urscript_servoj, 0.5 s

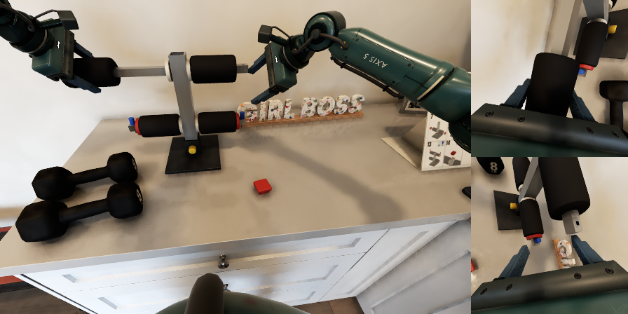R joints 95 39 -77 81 -89 58 -58, 643 -127 252, 55 50 -67, 77 -1 64, 84. L joints 100 44 -76 63 -90 68 -76, 684 297 282, 63 -27 -73, -76 0 -65, 69. Torso joints 420. Base. Head -7 40. Camera 114 -10 444, 76 -9 -64, -12 -99 0
servoj([1.6503, 0.6863, -1.3414, 1.4145, -1.5553, 1.0138, -1.0183]) # right
rq_move(60) # right
servoj([1.7411, 0.7624, -1.3352, 1.1016, -1.5751, 1.1930, -1.3237]) # left
rq_move(94) # left
set_torso([0.420])
set_base([0.000, 0.000, 0.0000])
set_head([-0.1201, 0.6988])

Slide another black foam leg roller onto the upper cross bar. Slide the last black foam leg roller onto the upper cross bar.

servoj([1.6489, 0.6879, -1.3384, 1.4152, -1.5534, 1.0109, -1.0299]) # right
servoj([1.7506, 0.6539, -1.3654, 1.1810, -1.6547, 1.1770, -1.1096]) # left
rq_move(116) # left
set_base([0.000, 0.000, 0.0001])
